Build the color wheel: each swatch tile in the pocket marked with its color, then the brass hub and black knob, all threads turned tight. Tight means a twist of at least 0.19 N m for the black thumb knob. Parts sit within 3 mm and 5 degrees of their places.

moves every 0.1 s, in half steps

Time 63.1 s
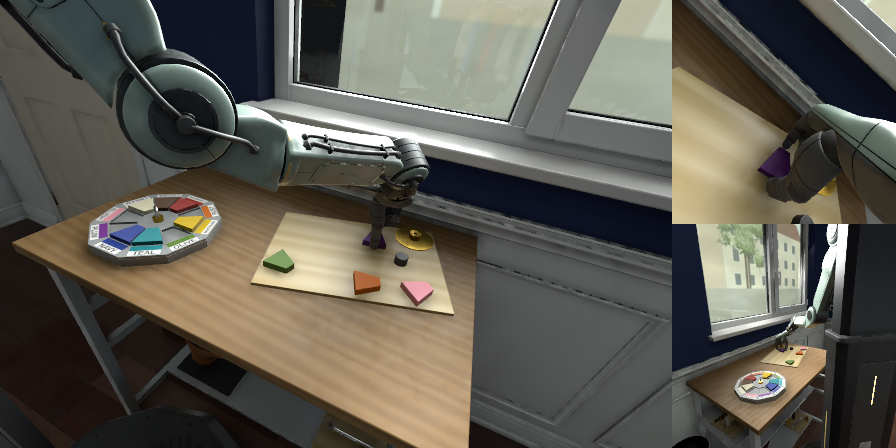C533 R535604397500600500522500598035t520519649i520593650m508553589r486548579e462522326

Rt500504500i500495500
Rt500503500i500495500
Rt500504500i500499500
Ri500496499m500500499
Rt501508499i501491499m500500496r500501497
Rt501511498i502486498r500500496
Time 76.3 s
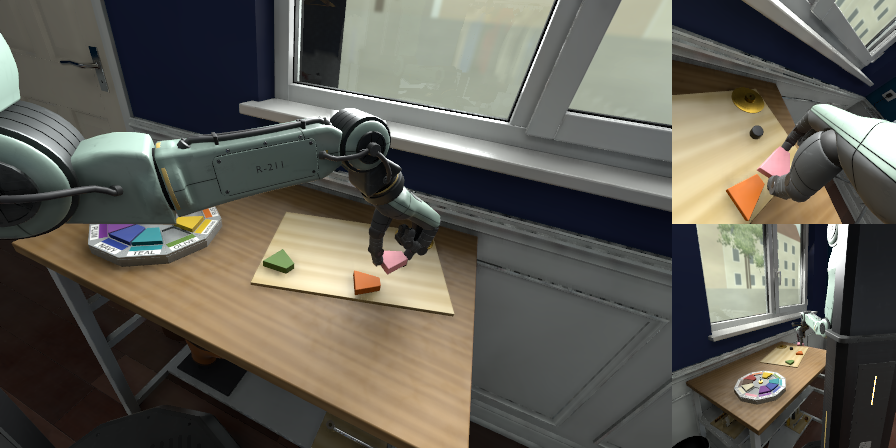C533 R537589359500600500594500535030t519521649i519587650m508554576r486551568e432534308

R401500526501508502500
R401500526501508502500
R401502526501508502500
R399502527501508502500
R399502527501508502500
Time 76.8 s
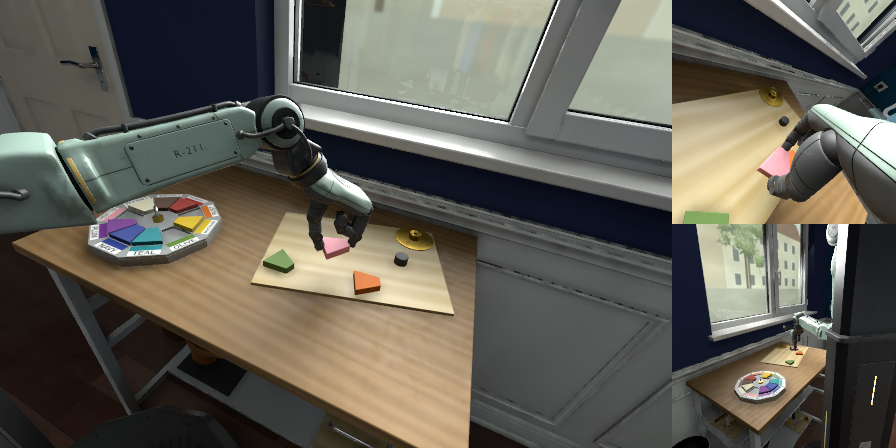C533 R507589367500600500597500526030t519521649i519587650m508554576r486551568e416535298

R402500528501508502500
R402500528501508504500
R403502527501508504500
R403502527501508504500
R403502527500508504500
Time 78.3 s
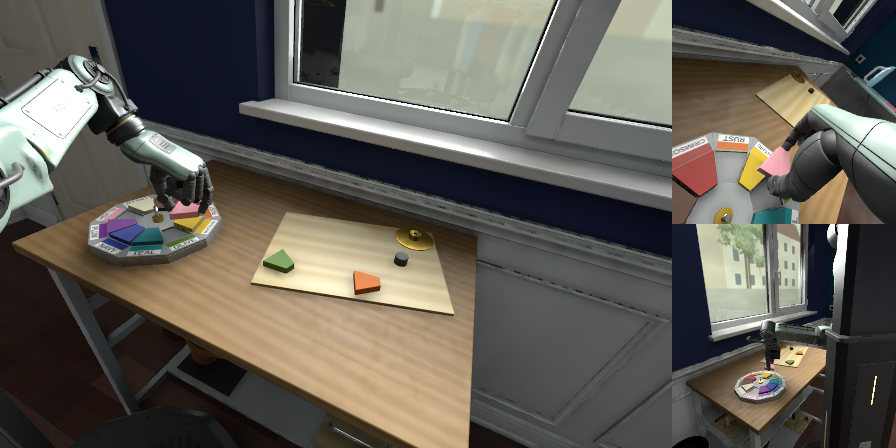C533 R426589388498600505600502502030t519521649i519587650m508554576r486551568e421535296

R396502530502508506500
R396502530502506506500
R396500530502506506500
R400500529500508504500
R405500527500508504500
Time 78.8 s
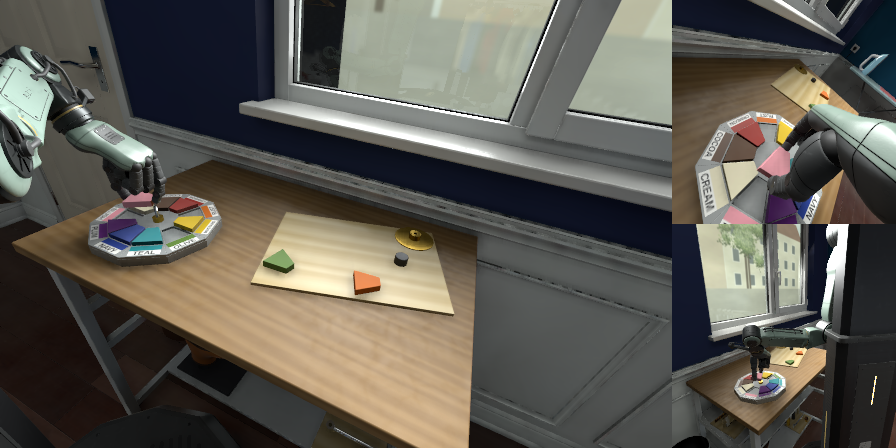C533 R398589396496600508600504495030t519521649i519587650m508554576r486551568e413534312

R427502521499506503500
R452506514
R476516505494502502500
R493528498493502498500
R500528494490500497500
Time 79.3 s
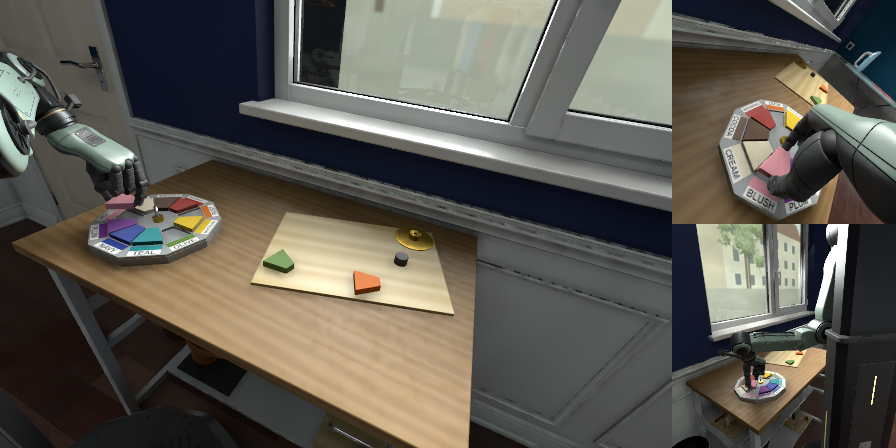C533 R389593397498600504600503492030t519521649i519587650m508554576r486551568e407532321

R500520494490500495500
R500510496492500495500
R501504497
hold
hold
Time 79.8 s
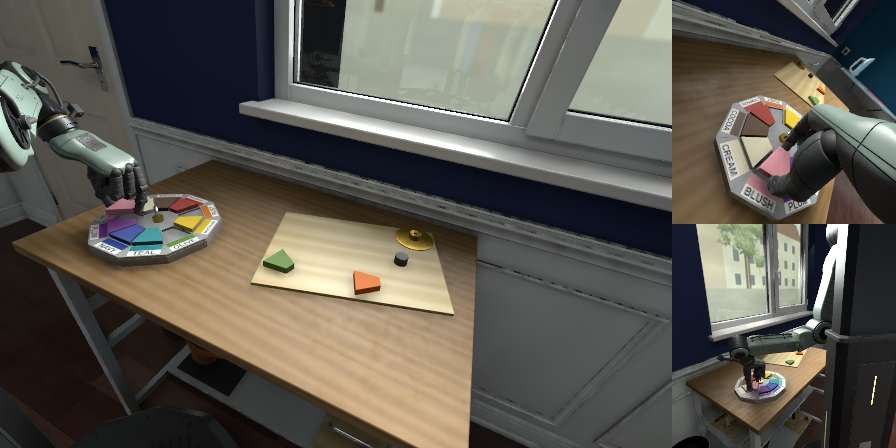C533 R389595396500600500600500492030t519521649i519587650m508554576r486551568e405531323

hold
R502506499
R502512499
R502516499
R502518499
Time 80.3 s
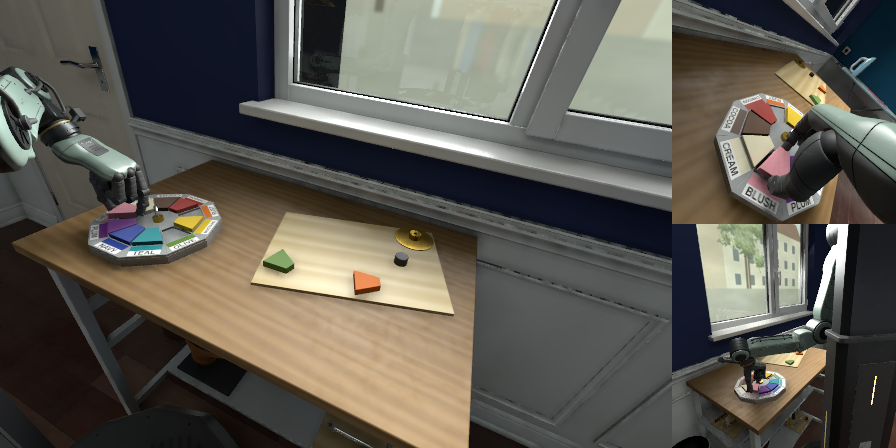C533 R390598396500600500600500492030t519521649i519587650m508554576r486551568e405531323

R502514499
R500510500
R500506500
hold
hold
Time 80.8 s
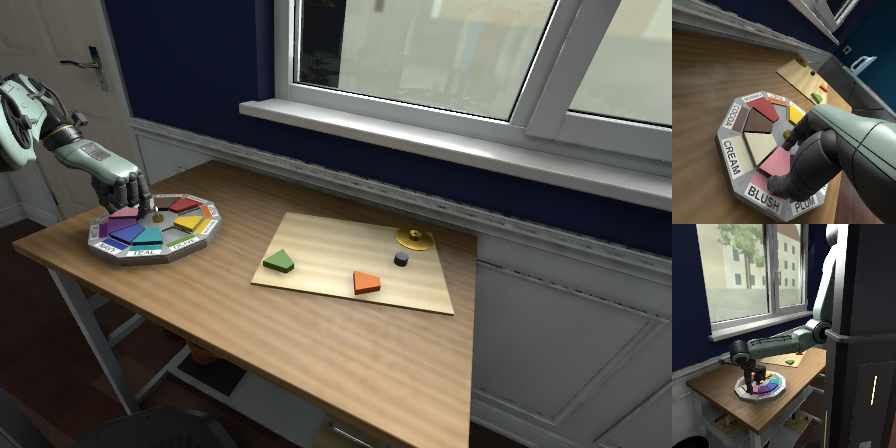C533 R390600396500600500600500492030t519521649i519587650m508554576r486551568e405531323

Rt501510499i502490499
R500500500500502500500t500503500i500497500
Rt500499500i500501500
hold
R500498500t500499500i500501500
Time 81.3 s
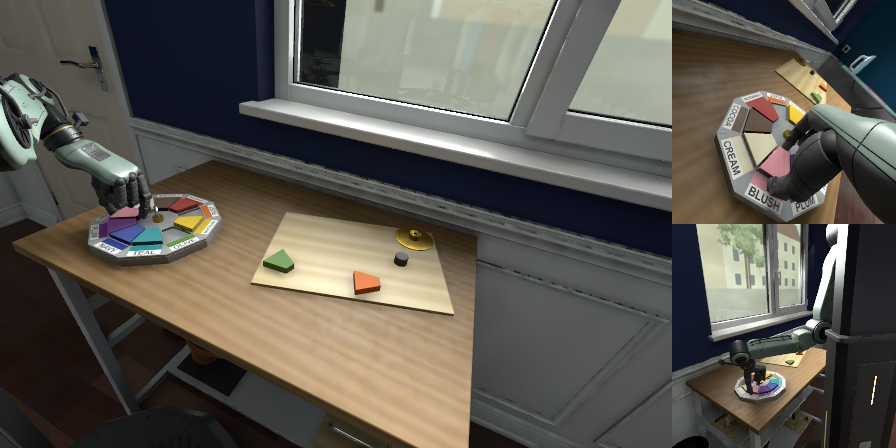C533 R390600396500600500600500491033t519520649i519589650m508554576r486551568e405531324

R500494500
R500486500t500497500i500503500
R500476500501498502500t500494500i500507500m500499504r500499503
R500458504508498505500t500492500i500510500m500500507r500499506
R501446508515500507500t500495500m500500507r500499506
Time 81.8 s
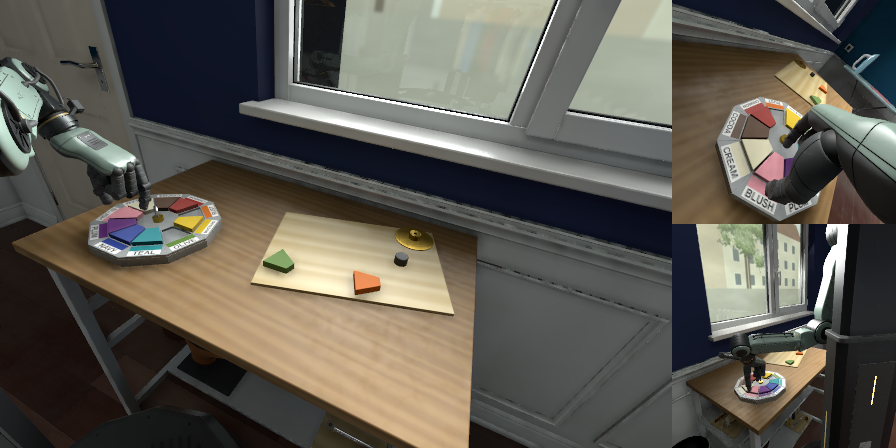C533 R390593397497600504600503492044t519513649i519598650m508553581r486550572e406532322

R506460504514502508500m499500507r500499507
R515480501508504505500m499499506r500499506
R540494492505508502500m500499505
R562500483502512499500r500499502
R582502474499516498500t500501500m500500502
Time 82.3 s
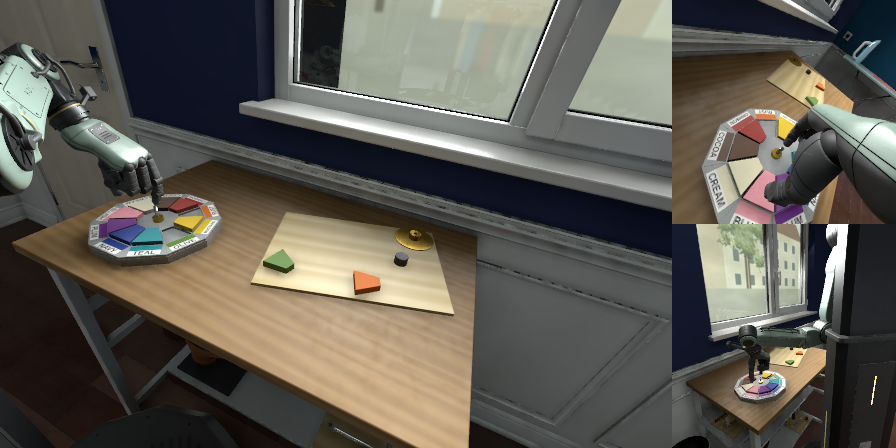C533 R400589396495599510599507485045t519512649i519600650m508552589r486548579e412534315

R593500470497516499500
R597500468497516499500
R597500468497518497500
R597500468494518496500
R596500466494516496500
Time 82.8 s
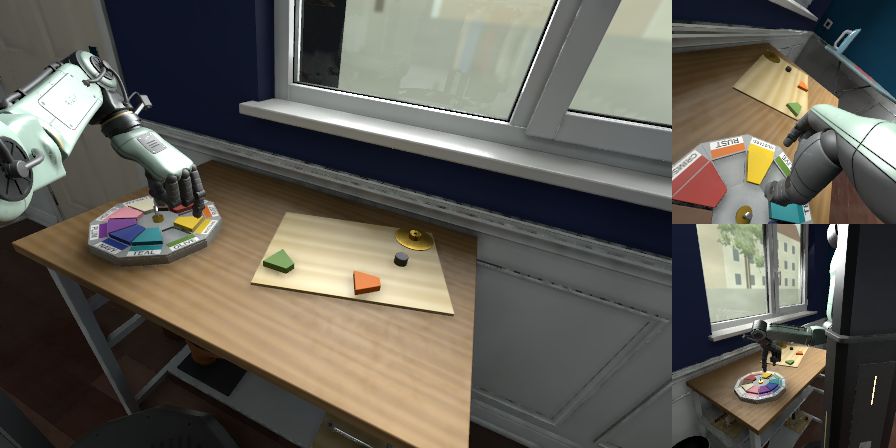C533 R427589387497600507595505469045t519512649i519600650m508552590r486548579e418535306

R596500466494516496500
R596502466494518496500
R595500469497518497500
R595500469497516497500
R594500467495516498500
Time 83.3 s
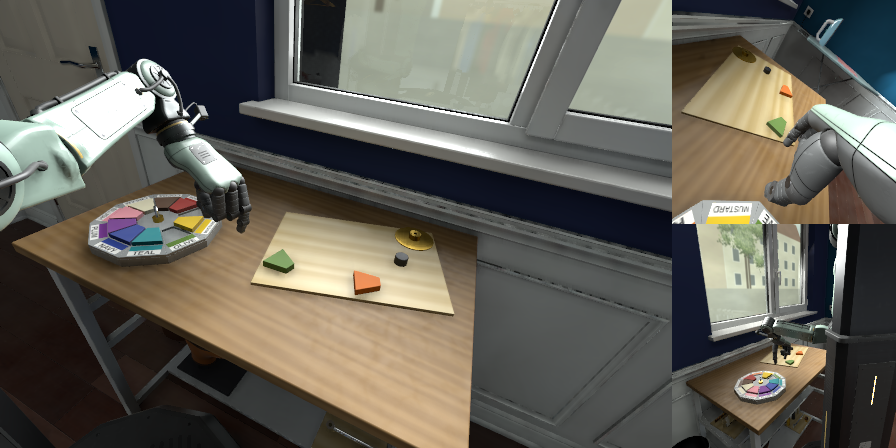C533 R453589378498600503589503454045t519512649i519600650m508552590r486548579e419535300

R594502467495518498500
R596508471497518497500
R592516472497516497500
R580530475497516497500
R567540479497514497500
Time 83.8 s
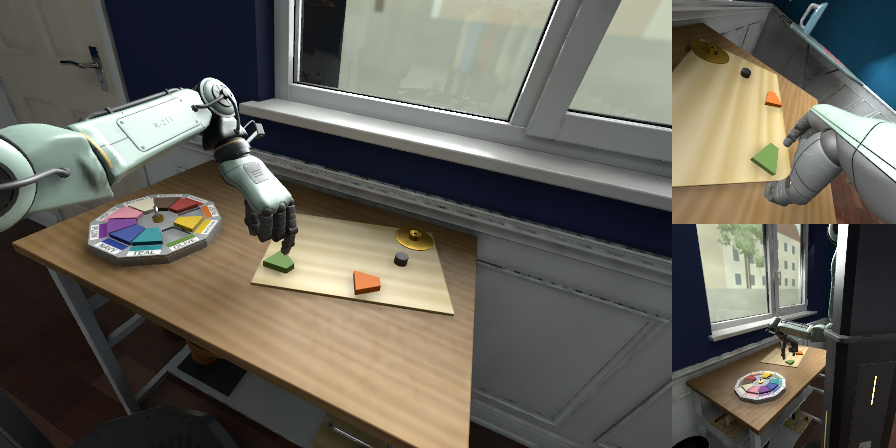C533 R477594369498600500580501440045t519512649i519600650m508552590r486548579e420535303

R543534488499508496500
R521520494499504496500
R508508497
hold
R499500503502500499500
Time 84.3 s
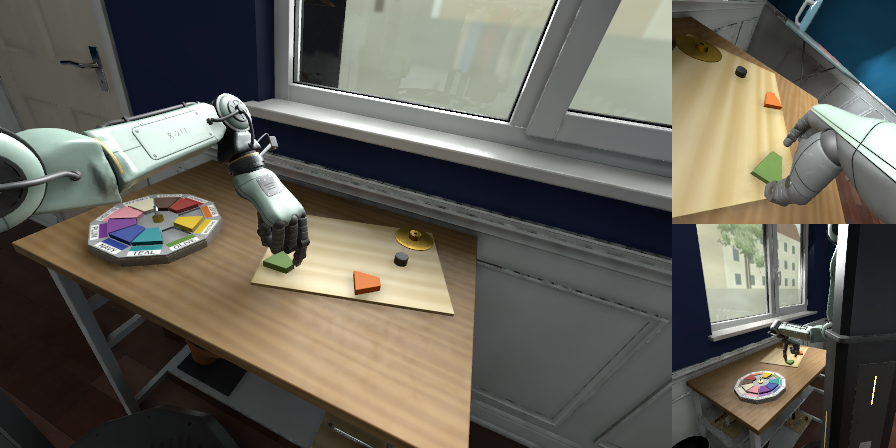C533 R482598368500600500579500438045t519512649i519600650m508552590r486548579e421535305

hold
R500504500t500501500i500499500
R500514500t500505500i500496500
R500524500
R500526500t500505500i500496500
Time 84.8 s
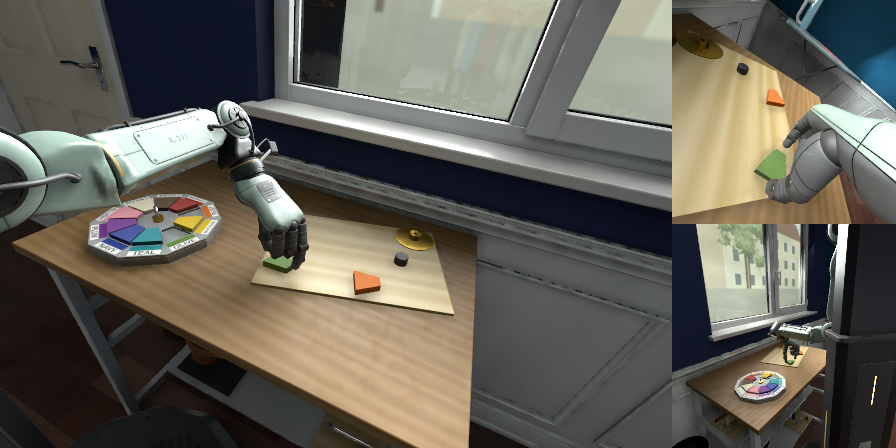C533 R482601368500600500578500438039t519516649i519596650m508552590r486548579e421535305

R500522500t500504500i500495500
R500512500t500504500i500495500
R500504500t500504500i500494500
Rt500504500i500494500
Rt500504500i500494500
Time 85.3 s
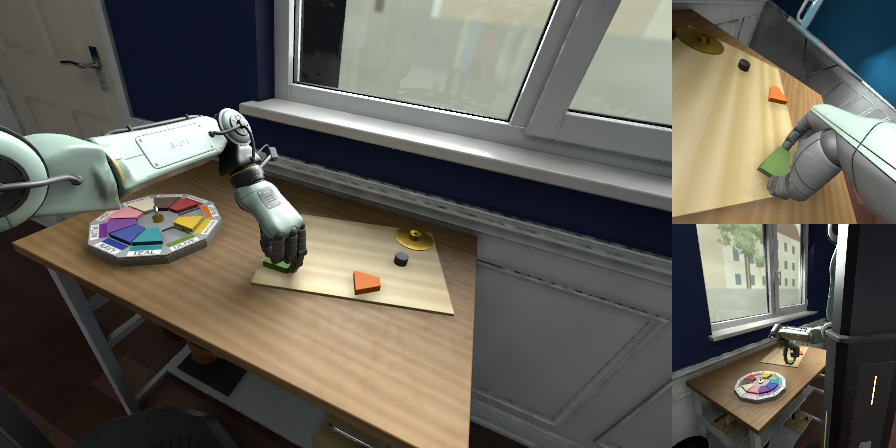C533 R482604368500600500578500438031t519521649i519590651m508552590r486548579e421535306

Rt501501499i501496499
Rt501506499i501492499m500500498r500500498
Rt501512498i501488498m500500496r500500496
Rt501514498i501488498
R500498500t501515498i501487498m500500496r500500496
R500488500m500500496r500500497
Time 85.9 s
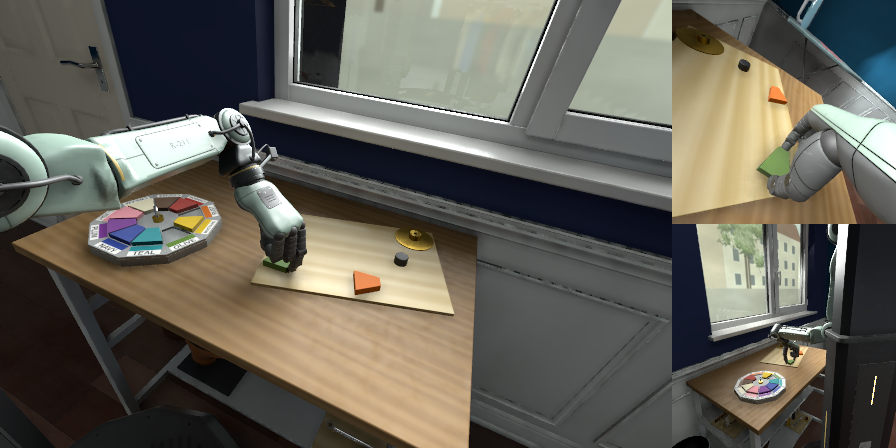C533 R482603368500600500579500438029t519522649i519588650m508552585r486548574e421535306

R500474500m500500496r500500497
R500450500500498500500m500500496r500501497
R499432503499496503500
R489442506499484503500m500500496r500501497
R482464509499470503500
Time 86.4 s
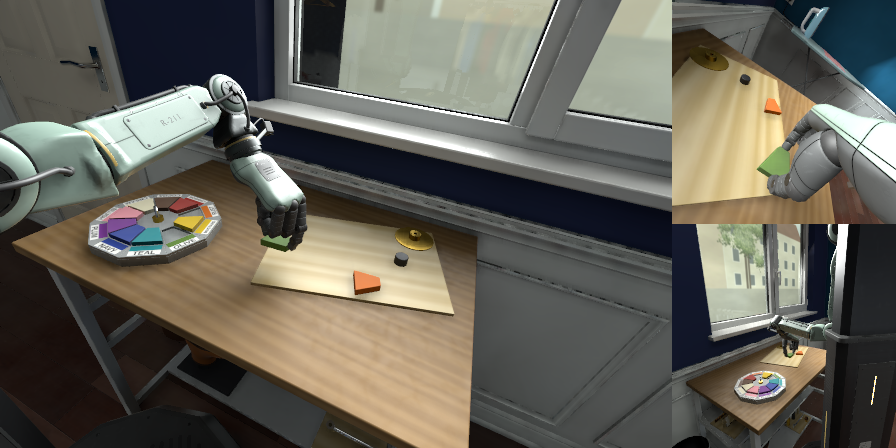C533 R480590369499600500584501445029t519522649i519588650m508553579r486549570e420535304

R470484511499456503500m500501497r500501497
R463494516500444504500
R459500517500436504500
R460502519500434504500i502486497m500501499r500502499
R461502521500434504500
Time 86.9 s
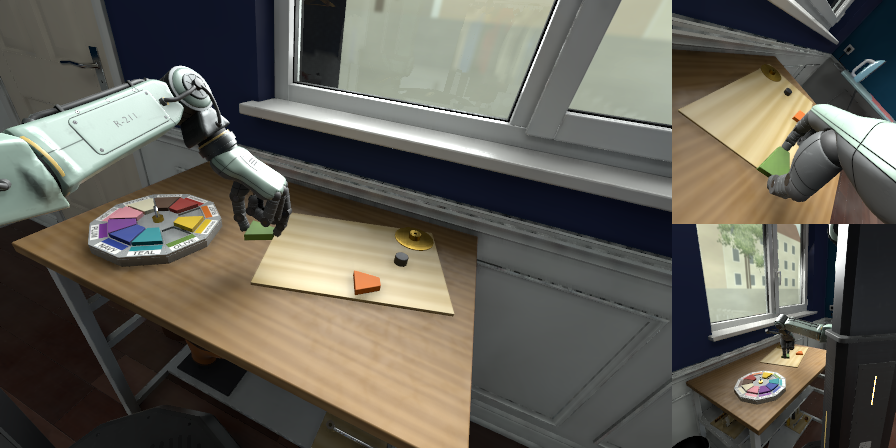C533 R470588374496600497600504498030t519522649i519588650m508554576r486551567e416534291

R459500522500434504500
R457500522498434505500
R457500522498434505500
R458502524497434503500
R456502525497434503500
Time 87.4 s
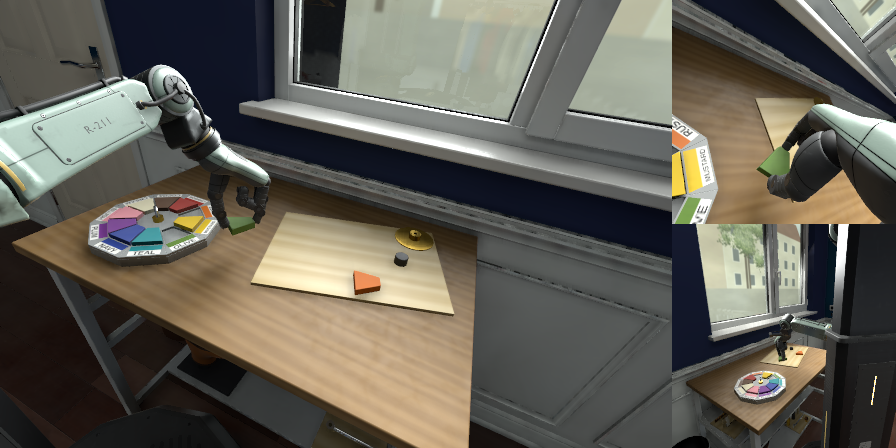C533 R458588380497599490582508557030t519522649i519588650m508554576r486552567e414533283

R453500524495434504500
R453500524495434504500t500513498
R453500522497432503500
R452500520500432504500
R451500516500434504500
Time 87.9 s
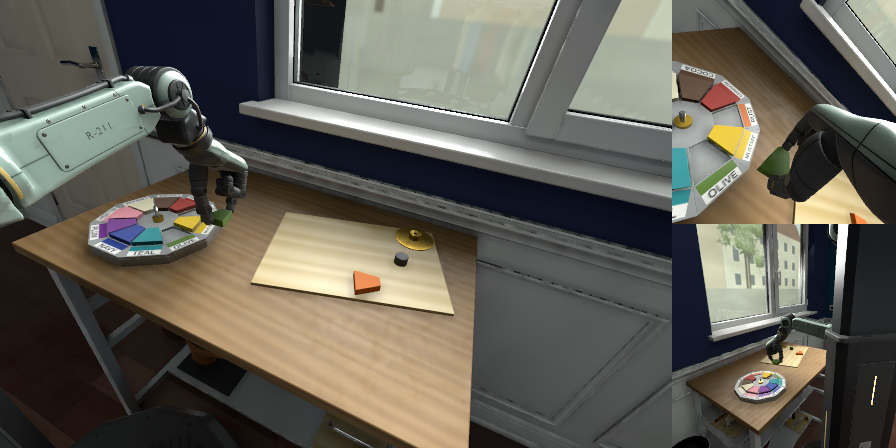C533 R447588385503599486537512592030t519522649i519588650m508554576r486552567e413533281

R449500512501434504500
R448500509503434503500
R446500505504434505500
R447502500505434507500
R449502500505434509500
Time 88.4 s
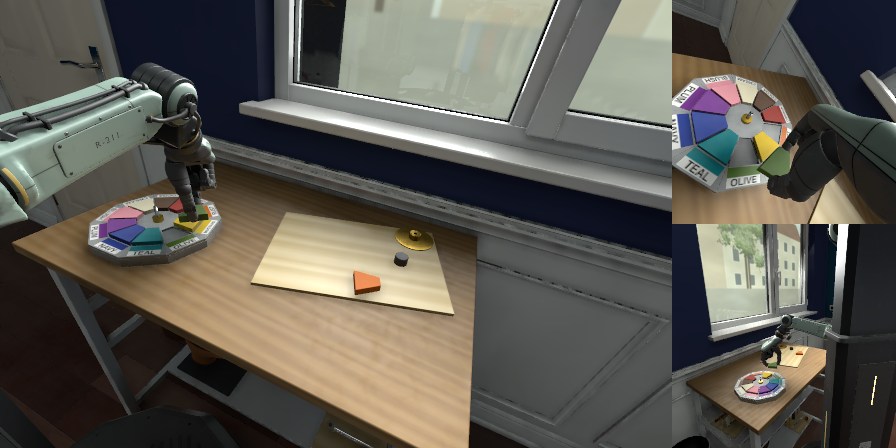C533 R431588387508599492469510595030t519522649i519588650m508554576r486552567e413533282

R450500497503434509500
R454500496503436509500
R459500494503446509500
R467500493502458510500
R479500489502472510500
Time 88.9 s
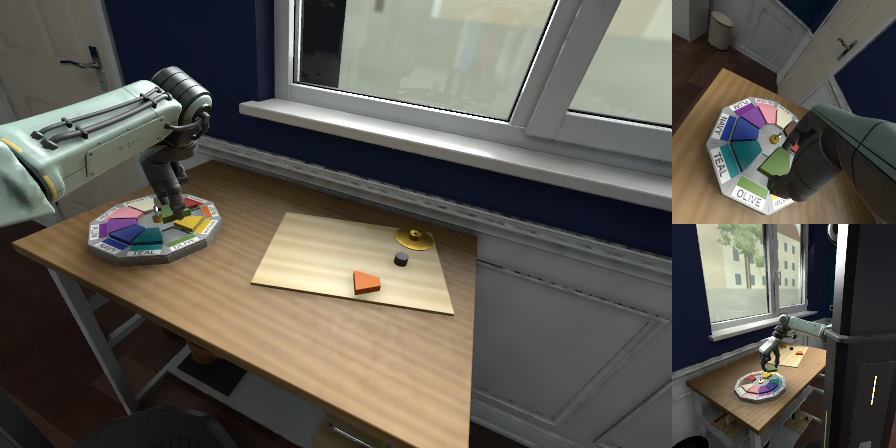C533 R420588386504600499427503568030t519522649i519588650m508554576r486552567e415534288

R491500488502486510500
R497500491
hold
R500500500
hold
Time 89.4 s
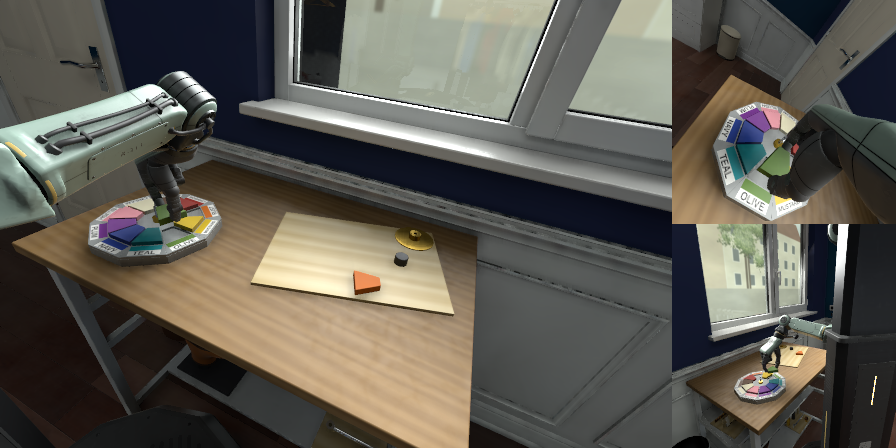C533 R419588384500600500424500566030t519522649i519588650m508554576r486552567e414534288

R500502500
R500510500
R500522500
R501534502
R500540500
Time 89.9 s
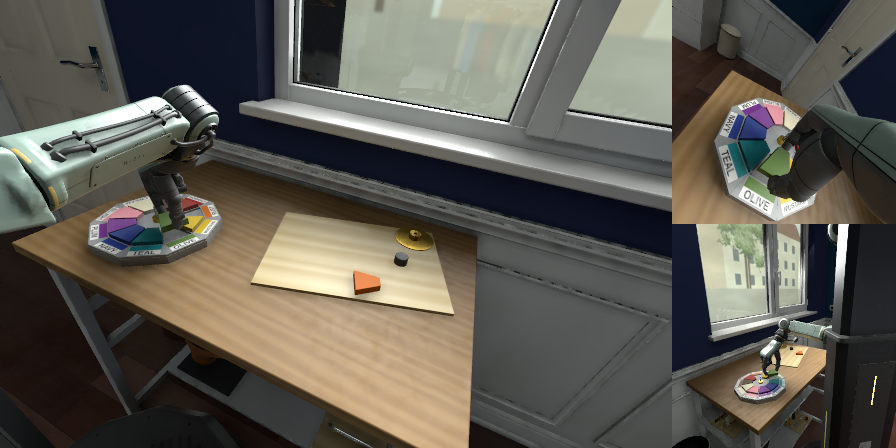C533 R419594384500600499425500566030t519522649i519588650m508554576r486552567e414534289

R500536500
R502528499
R502518499
R499512498
hold
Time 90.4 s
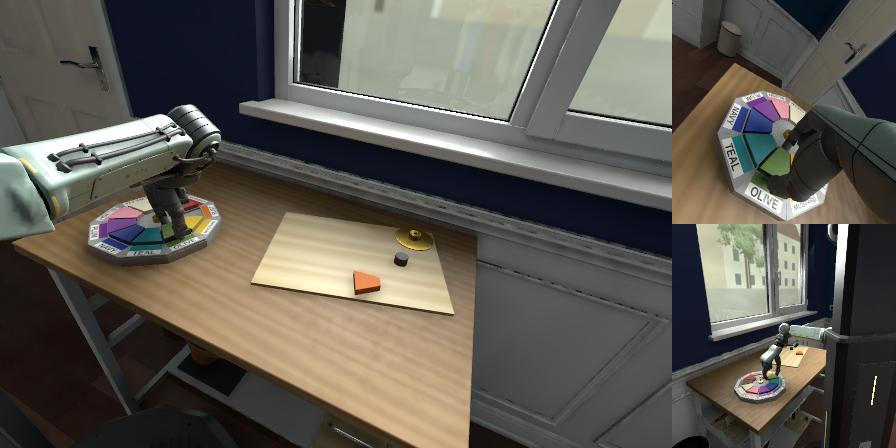C533 R420600384500600500425500566030t519522649i519588650m508554576r486552567e414534289

hold
hold
R500500500500498500500t500507499i501493499
Rt500499500i500499500
Ri500501500
hold
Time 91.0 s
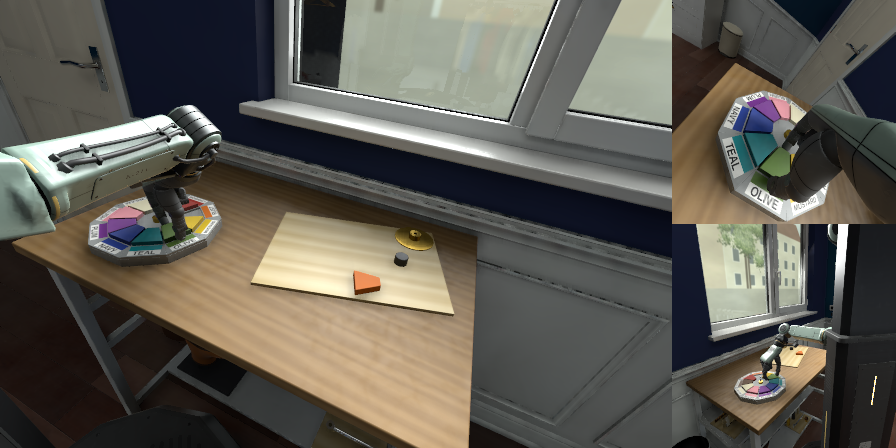C533 R419600384500600500424500565033t519520649i519589650m508554576r486552567e414534289

R500498500t500499500i500501500
R500496500i500501500
R500488500t500495500i500505500m500500501r500500501
R500476500500502500500t500493500i500509500m500499506r500498505
R503456501t500493500i500509500m500500507r500499506
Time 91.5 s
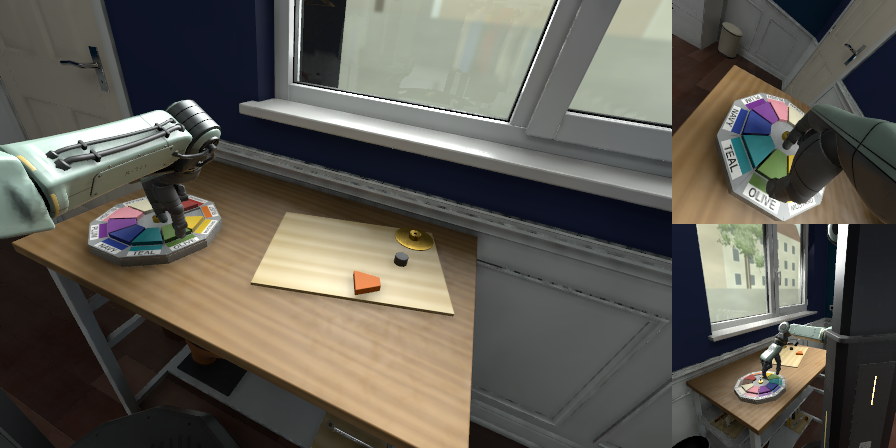C533 R420597384500600500424500565039t519516649i519595650m508554578r486551569e414534289

R506444500m500500507r500499506
R520458497501496497500m500500507r500499506
R538482494500492496500m500499506r500499505
R562496490500488496500r500498505
R582500485502486495500m500499502
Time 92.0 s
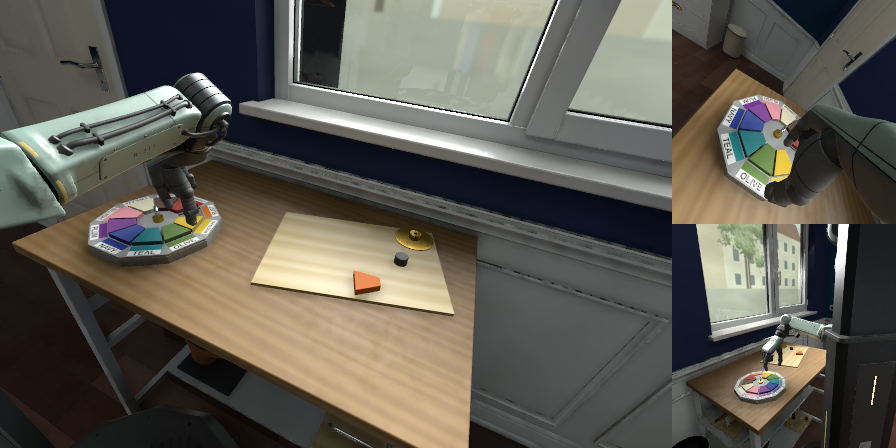C533 R426589383502600501422501562046t519512649i519600650m508553588r486550577e414534292

R594500482502486495500t500501500
R596500482502486495500
R597500481502484493500
R599500480501484491500
R599500480501486491500
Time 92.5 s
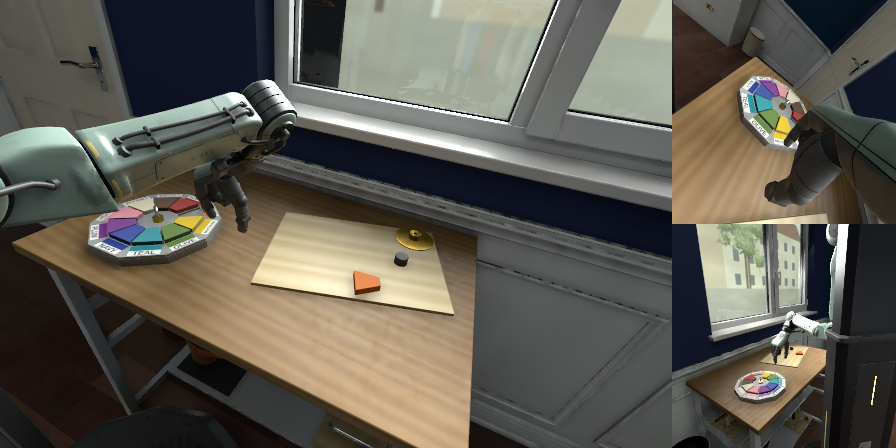C533 R455589378507600506413503550045t519512649i519600650m508552589r486548580e420535302

R599502480502486493500
R601502480502486493500
R603500479502486493500
R603500479502484493500
R603500479502484493500
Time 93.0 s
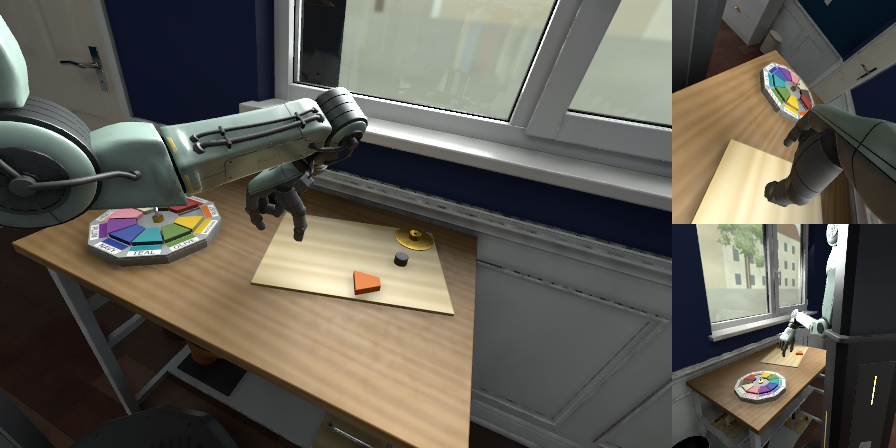C533 R483589373511599510408506537045t519512649i519600650m508552589r486548580e435533312

R602500475502486493500
R599500474502486495500
R597500473501486497500
R593500470501486502500
R583506469500486504500
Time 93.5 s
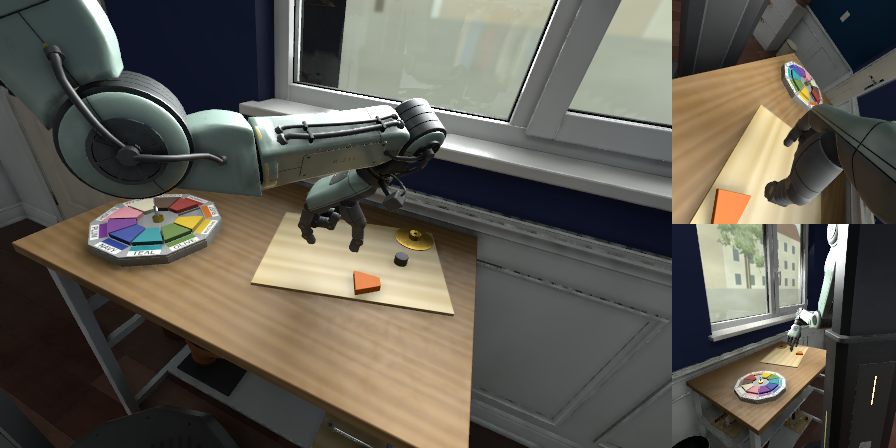C533 R509589365511598515403507525045t519512649i519600650m508552589r486548580e456526318

R572512469498486507500
R556518473498488507500
R541524478498490505500
R532530482495492504500
R525526487497494503500
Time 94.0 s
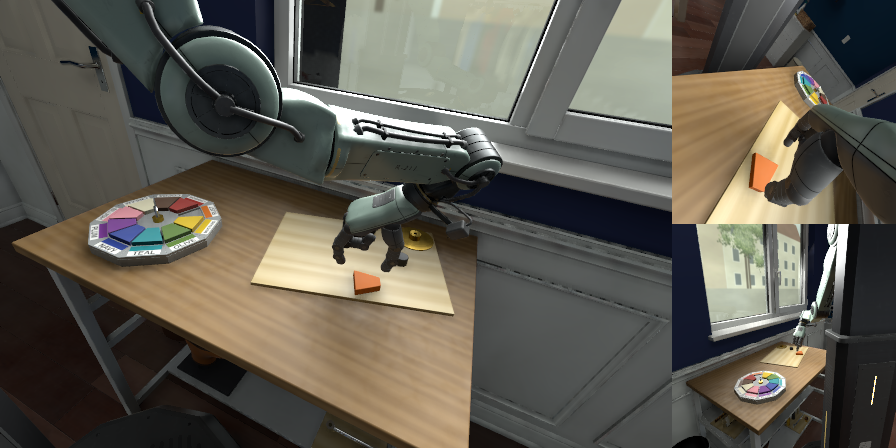C533 R524595358502599514401500514045t519512649i519600650m508552589r486548580e476515322

R517518494
R508510497499498498500
hold
R500500500
R500500500500500500500
